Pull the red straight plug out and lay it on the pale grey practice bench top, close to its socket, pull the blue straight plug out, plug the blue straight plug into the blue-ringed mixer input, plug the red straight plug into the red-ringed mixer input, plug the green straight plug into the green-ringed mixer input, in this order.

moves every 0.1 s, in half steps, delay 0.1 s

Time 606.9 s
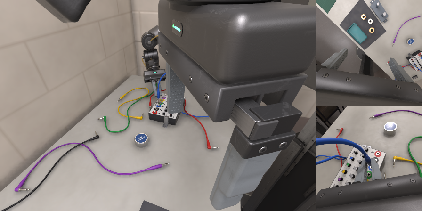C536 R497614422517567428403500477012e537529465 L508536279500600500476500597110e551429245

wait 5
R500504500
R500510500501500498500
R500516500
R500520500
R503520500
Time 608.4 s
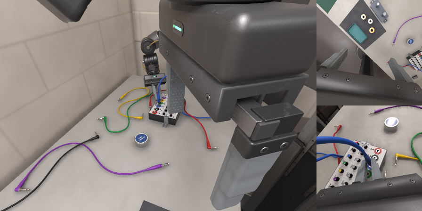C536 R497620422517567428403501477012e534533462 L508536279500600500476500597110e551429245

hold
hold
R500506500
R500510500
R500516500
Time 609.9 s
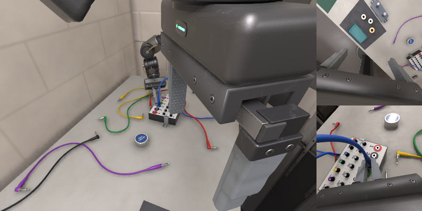C536 R497625422517566427403500477012e532537459 L508536278500600500476500597110e551429245

R500504500
R500500500
R500496500
hold
hold
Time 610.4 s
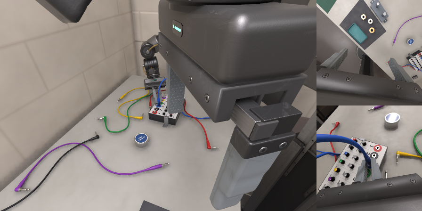C536 R497625422517567428403501477012e533536460 L507536279500600500476500597110e551429245

hold
R500496500500500500511
R500498500
hold
hold
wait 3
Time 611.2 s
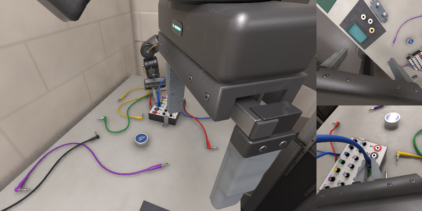C536 R497624422517567428403501477022e533536460 L508536279500600500476500597110e551429245

hold
hold
R498494509
R497486518500498500500
R493478530498490509500
R489476534497478518503
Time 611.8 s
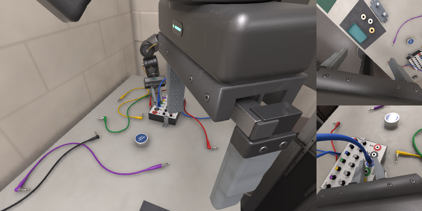C536 R497623424518567428403500476023e531534460 L508536279500600500476500597110e551429245

R485486536496462532500e461470485
R483498530493450545504
R484508525493440552500
R485514524492434557500
R484514525491432558500
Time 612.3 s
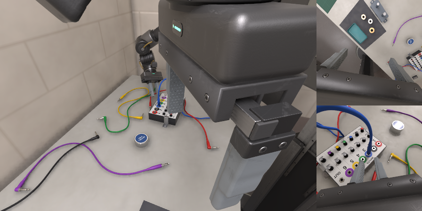C536 R493621432522570432425468442027e522529455 L508536279500600500476500597110e551429245

R482516524491432558504
R482514524493432560500
R484514521493432560500
R487512520493432560500
R488510516491434558500
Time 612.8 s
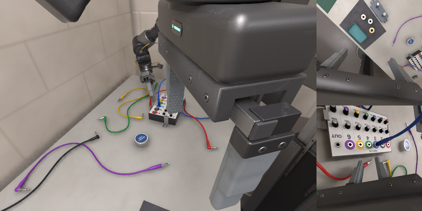C536 R489625438522577440493440420031e518527453 L507536279500600500476500597110e551429245

R488508513490434560500
R490506510491432561500
R492504507493434560500
R495502504493434560500
R496502502493434560500
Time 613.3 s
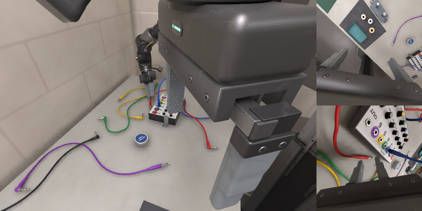C536 R486627441514582445565450442031e522522458 L508536279500600500476500597110e551429245

R494500501491432561500
R496500499491436558500
R496498499492440554500
R497500500494454541500
R497500500497470528500
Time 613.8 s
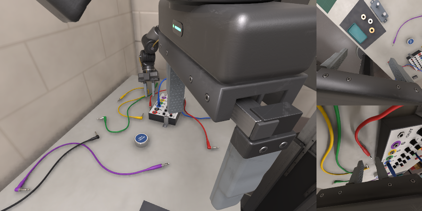C536 R485627441503583444599491493031e527519462 L508536279500600500476500597110e551429245

R500500500499484514500
hold
hold
hold
R499508494
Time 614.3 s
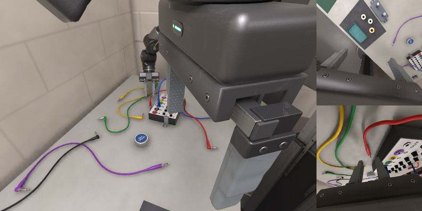C536 R485627441502583444600500503031e527519462 L508536279500600500476500597110e551429245

R500518490497502500500
R501532486
R503542482498504499500
R502542481
R499536484
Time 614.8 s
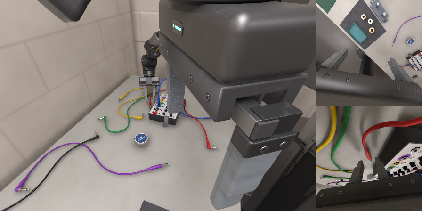C536 R485635437501582442600499501031e525525460 L508536279500600500476500597110e551429245

R501526488
R500516493
R501506496
hold
hold
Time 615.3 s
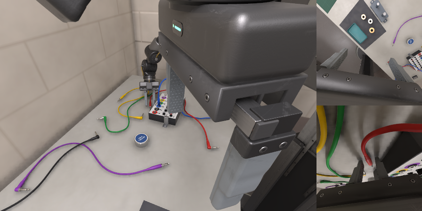C536 R485639435501582442600499501031e525528458 L508536279500600500476500597110e551429245

R500500500500500500469
hold
hold
hold
hold
hold
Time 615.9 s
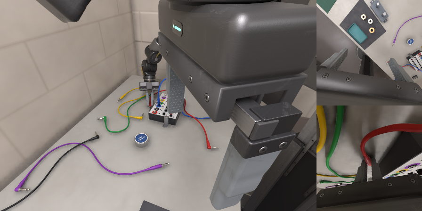C536 R485639435501582442600499501012e525528458 L508536279500600500476500597110e551429245

hold
hold
R500488500
R501476498501502498500
R500460493505514486500
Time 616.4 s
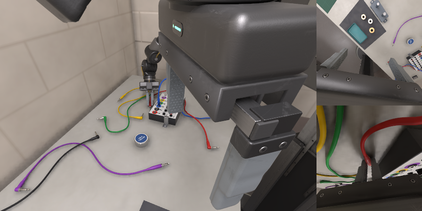C536 R485637435501582442600499501012e525526459 L507536279500600500476500597110e551429245

R498452483509526472500
R497448470513540457500
R499450464518550446500
R499450462520554440500
R499452462520556440500
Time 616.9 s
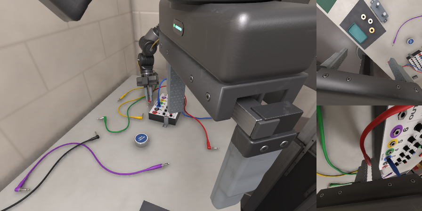C536 R485626430511586450591471469012e522518459 L508536279500600500476500597110e551429245

R499454462521558438500
R501456463520558440500
R502460467522558441500
R503468472522558441500
R504476475523560442500
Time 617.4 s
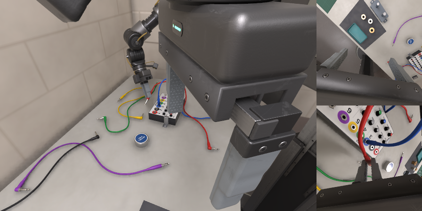C536 R485615421531584454541445427012e513516451 L508536279500600500476500597110e551429245

R504480478524562445500
R506486482524562445500
R508490486524560448500e472512467
R508492486524560448500e477504470
R507492488527562448500e481504476
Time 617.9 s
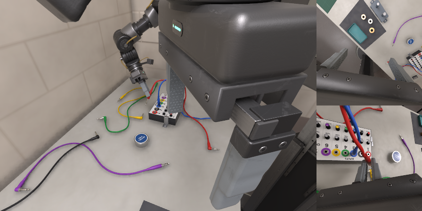C536 R486611417544575451472459413012e506519443 L508536279500600500476500597110e551429245

R507496488526560449500e487508480
R508498486522554454500e495510486
R512502484518544463500e503510500
R514506481513532472500e510512507
R517512478508518483500e515512514
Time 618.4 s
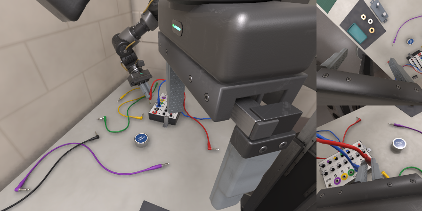C536 R488611413547568443426495433012e505521441 L507536279500600500476500597110e551429245

R518514476503508492500e516512515
R517512480
R510508487
R505504494
R502500497
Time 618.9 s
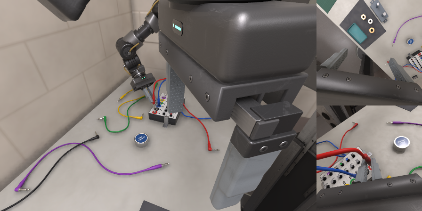C536 R492614409547566442422500437012e508524444 L508536279500600500476500597110e551429245

hold
hold
hold
hold
hold
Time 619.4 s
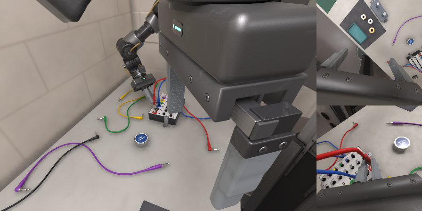C536 R492614409547566442422500437012e508524444 L508536279500600500476500597110e551429245

hold
hold
hold
hold
hold
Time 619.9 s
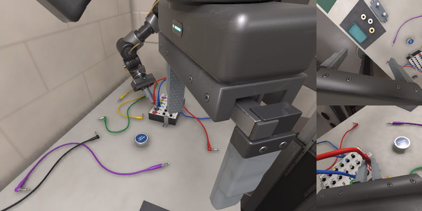C536 R492614409547566442422500437012e508524444 L508536279500600500476500597110e551429245

hold
hold
hold
hold
hold
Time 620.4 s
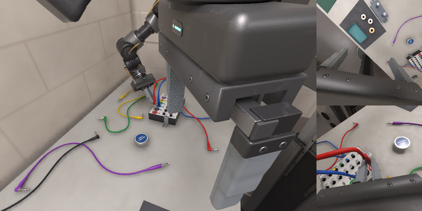C536 R492614409547566442422500437012e508524444 L508536279500600500476500597110e551429245

hold
hold
hold
hold
hold
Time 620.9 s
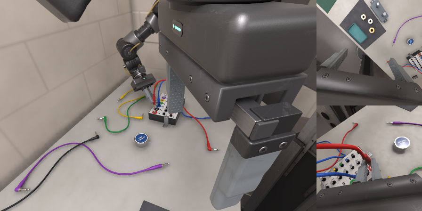C536 R492614409547567442422500437012e508524444 L508536279500600500476500597110e551429245

hold
hold
hold
hold
hold
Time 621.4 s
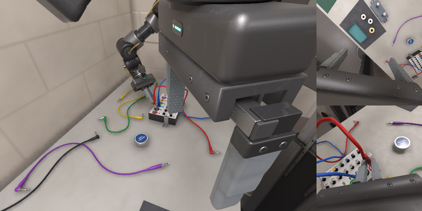C536 R492614409547567442423500437012e508524444 L508536279500600500476500597110e551429245

hold
hold
hold
hold
hold
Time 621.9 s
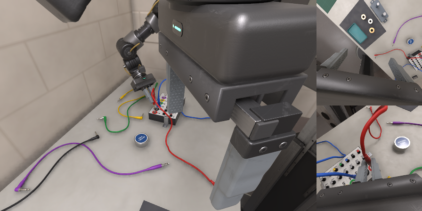C536 R492614409547567442423500437012e508524444 L508536279500600500476500597110e551429245

hold
hold
hold
hold
hold
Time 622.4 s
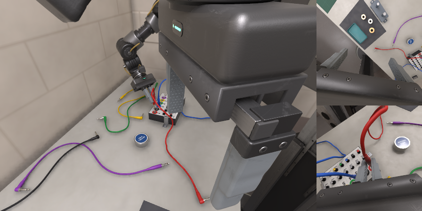C536 R492614409547567442423500437012e508524444 L508536279500600500476500597110e551429245

R500504500
R503510500
R503518500500500497500
R503522500
R501522498
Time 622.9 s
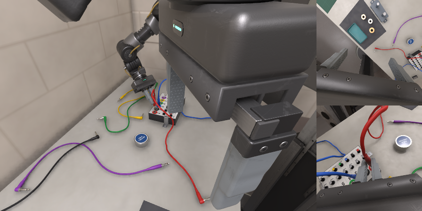C536 R493617409548566442423501437012e507526441 L508536279500600500476500597110e551429245

R501520498
R500514500
R500510500
hold
hold
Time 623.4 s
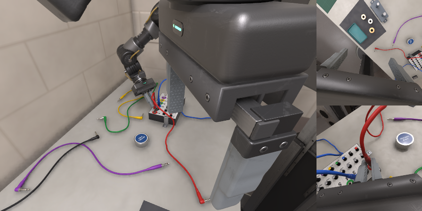C536 R493620409548566442422501437012e506528439 L508536278500600500476500597110e551429245

hold
hold
R500506500
R500510500
R500518500
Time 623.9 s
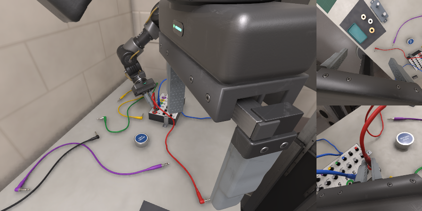C536 R493621409548566442422501437012e506529439 L508536278500600500476500597110e551429245

R500522500
R500526500
R502528501
R502528501
R500520500
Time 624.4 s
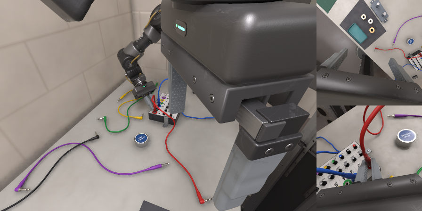C536 R493625409548565441422500437012e505532436 L508536278500600500476500597110e551429245

R500516500
hold
hold
hold
R500510500
R500506500
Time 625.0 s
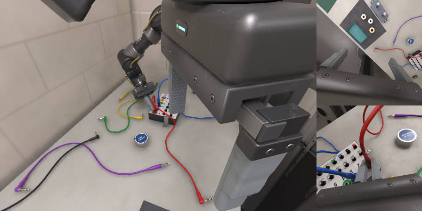C536 R493625409548565441422500437012e505532435 L508536278500600500476500597110e551429245

R500500500
R500496500
hold
hold
hold
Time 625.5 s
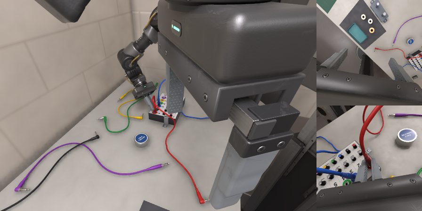C536 R493625408548566442423501437012e505532437 L507536279500600500476500597110e551429245

R500498500500500500510
R500500500
hold
R499498502
R495494506
R490486513
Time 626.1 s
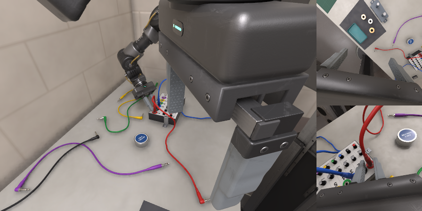C536 R492624409548566442423501437022e505531436 L508536279500600500476500597110e551429245

R479472524
R471460536
R462448544
R459444547
R465454539
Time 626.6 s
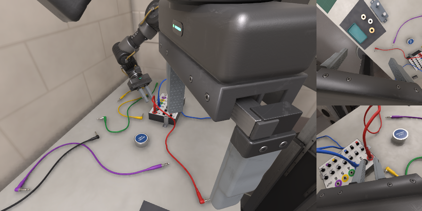C536 R485614418548566442422501437022e500526431 L508536279500600500476500597110e551429245

R480470527501500498500
R492486511
hold
hold
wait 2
R509500522511506506503
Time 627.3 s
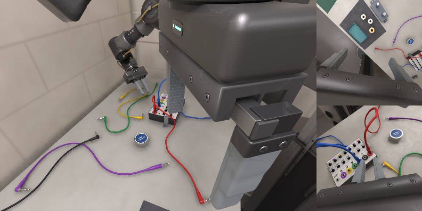C536 R482610421548566442422501437022e498524429 L508536279500600500476500597110e551429245

R518500549523512510509e543460580
R524500578538518516500e574446624
R523504595548524519500e597448633
R514512611560530520500
R499528617570534517500
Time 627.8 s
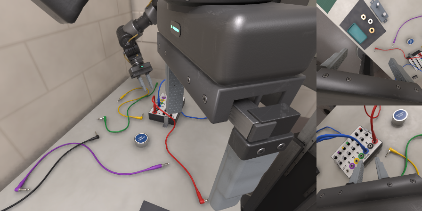C536 R486611438533584457414508450031e516513455 L508536279500600500476500597110e551429245

R491542621579538515500
R490550623583540513500
R498552622583538513500
R510546623584536515500
R526538622585534517500
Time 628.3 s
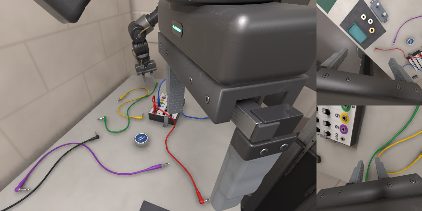C536 R485621467516598513402518491031e521515459 L507536278500600500476500597110e551429245

R538530616582532517500e484536478
R539522595571524516500e482538474
R531514568552516511500e484534475
R520506540531510506500
R511504518515504504500
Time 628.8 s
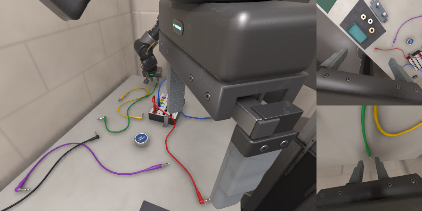C536 R493627491513578562402501519031e518523454 L507536278500600500476500597110e551429245

hold
hold
hold
R500508503501500498500
R500518507504500498500
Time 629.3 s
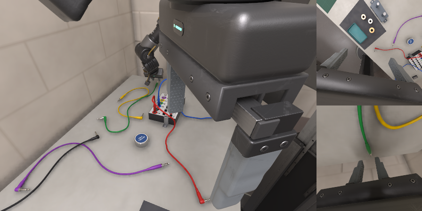C536 R494627492513575564402500520031e518524454 L508536279500600500476500597110e551429245

R498532513504500498500
R498540516504500498500
R501540518504500498500
R502534517
R502522511
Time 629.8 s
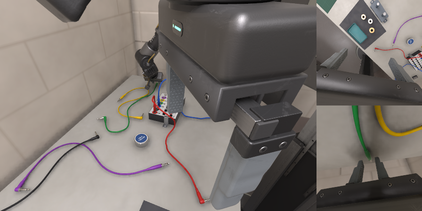C536 R494636496515573567402501520031e515533447 L508536279500600500476500597110e551429245

R501514506
R500506503
R502502501
hold
R500500500500500500469
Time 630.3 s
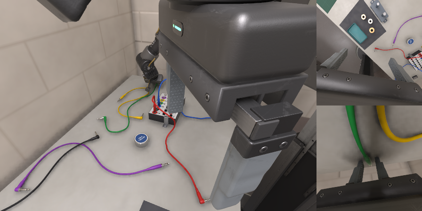C536 R494639498514573567402501520031e515535447 L508536279500600500476500597110e551429245

R500500500
hold
hold
hold
hold
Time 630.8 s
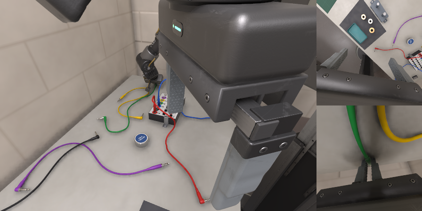C536 R494639498514573567402501520012e515535446 L508536279500600500476500597110e551429245

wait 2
R501488498
R502474491496500502500
R505456464478500506500
R507446428458498509500
R510442390436498512500
